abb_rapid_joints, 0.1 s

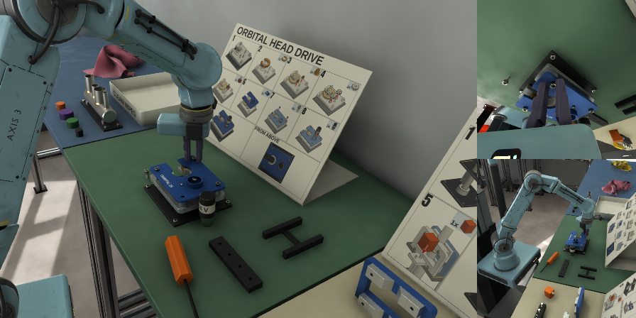R joints -50 29 -21 98 -6 64 123, 476 292 67, 1 0 -100, 90 -44 1, 13. Torso joints 423. Base. Camera 221 -458 542, 36 77 -52, 92 -40 5
MoveAbsJ [-50.2,28.9,-21.0,98.2,-5.7,64.3,123.2], vmax, fine, tool0;
g_MoveTo 12.8;
Set_torso [423.4];
Set_base [0.0,0.0,0.0];

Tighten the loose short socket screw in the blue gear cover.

MoveAbsJ [-50.1,28.1,-20.9,97.2,-6.9,66.4,122.0], vmax, fine, tool0;
Set_base [0.0,-0.1,0.0];
